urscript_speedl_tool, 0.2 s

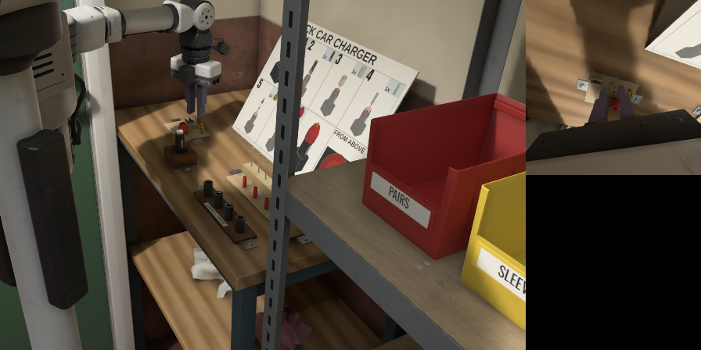R -132 544 1256, -1 100 -1, 86 0 -50, 18. Base. Camera 1447, 2 49 87, 100 -5 0

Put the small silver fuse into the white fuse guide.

speedl(in_tool([0.004, 0.004, 0.042, 0.00, 0.00, 0.00]), a=5)
rq_move(212)
set_base([0.000, 0.000, 0.00])
